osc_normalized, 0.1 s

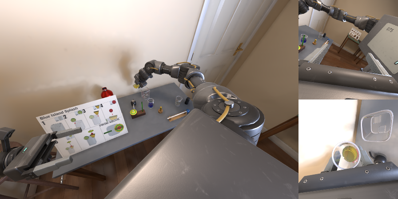R 696 -449 153, 58 -4 -81, -81 -2 -58, 51. L 356 51 389, -37 -93 -7, -88 33 34, 110. Base. Head -42 48. Camera 109 -54 719, 50 -46 -74, -67 -74 0

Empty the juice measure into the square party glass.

[0.000, 0.000, 0.000, 0.000, 0.000, 0.000, 0.18, 0.000, 0.000, 0.000, 0.000, 0.000, 0.000, -1.00, 0.000, 0.000, 0.000, 0.000, 0.000]
